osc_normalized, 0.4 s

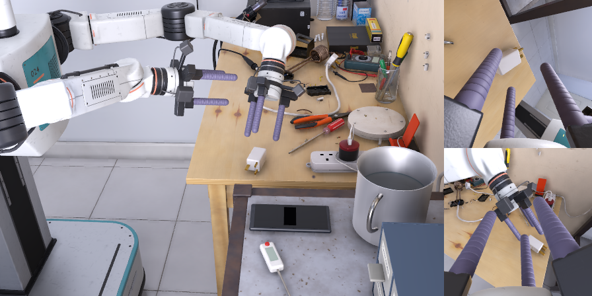R 615 -55 215, 87 42 -25, 47 -54 70, 70. L 695 -62 83, -17 -67 -72, -20 -69 69, 72. Camera 757 -1210 790, -12 83 -55, 99 11 -5

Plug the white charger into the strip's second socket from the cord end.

[0.000, 0.000, 0.000, 0.000, 0.000, 0.000, -0.21, -0.006, -0.013, -0.010, -0.021, 0.022, 0.005, -0.24]
